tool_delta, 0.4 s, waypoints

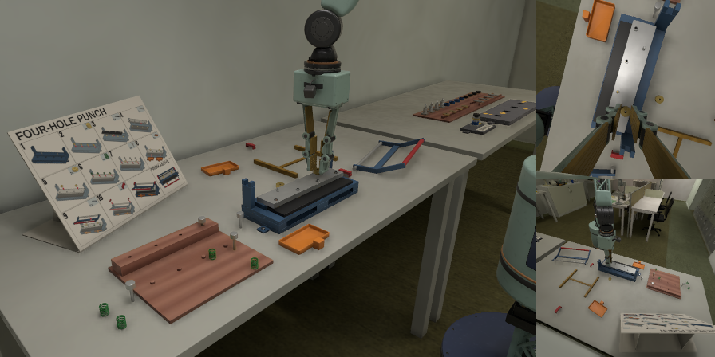R 131 398 1052, 0 100 0, -81 0 59, 23. Base. Camera 486, 0 39 92, 100 0 0

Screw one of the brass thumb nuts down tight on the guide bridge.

R500500500500500509490 B500500500
